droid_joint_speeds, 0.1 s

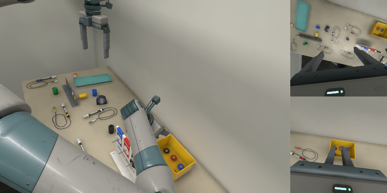R joints 22 66 -42 124 19 -76 -103, 576 -466 252, 63 -28 -73, -40 -92 1, 25. L joints 98 12 -84 88 -83 97 -103, 602 -26 489, 0 0 -100, 0 -100 0, 128. Torso joints 925. Base. Camera 56 -619 830, 71 37 -60, 54 -83 12

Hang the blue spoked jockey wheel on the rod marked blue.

[0.44, -0.23, -0.04, -0.60, 0.87, -0.22, -0.59, 0.81, 0.00, 0.00, 0.00, 0.01, 0.00, 0.00, 0.00, 0.00, 0.000, 0.000, 0.000, 0.00]
